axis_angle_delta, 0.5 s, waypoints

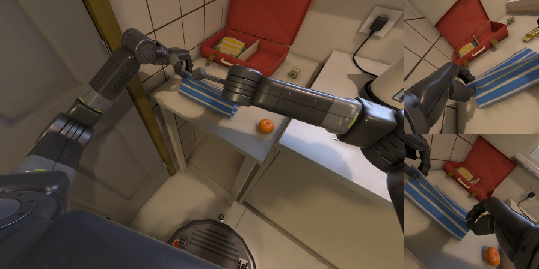R 541 77 932, 23 11 -97, 97 -5 23, 0, tips 15 42 123, 24 54 125, 6 55 124, -10 43 56, -22 42 51. L 607 272 932, 20 -10 -97, -93 28 -22, 0, tips 16 -43 122, 24 -56 125, 6 -56 124, -10 -43 56, -22 -42 51. Base. Head 19 50. Camera 107 27 1321, 54 20 -82, 32 -95 -3

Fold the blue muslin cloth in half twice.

right position: 3.3 -1.2 -1.5; rotation: 0.01 0.95 -0.32 5.5; thumb: 0.1 1.1 -0.4; index: -0.2 -0.7 -0.3; middle: 0.0 -0.5 -0.2; ring: -0.1 0.0 0.0; little: 0.0 0.0 0.0
left position: 3.4 -1.1 -1.5; rotation: 0.17 0.98 -0.01 5.4; thumb: 0.1 -0.8 -0.3; index: -0.2 0.8 -0.3; middle: 0.0 0.5 -0.3; ring: 0.0 0.1 0.0; little: 0.1 0.0 0.1
base: 0.0 0.0 0.0
head: 0.0 -0.1
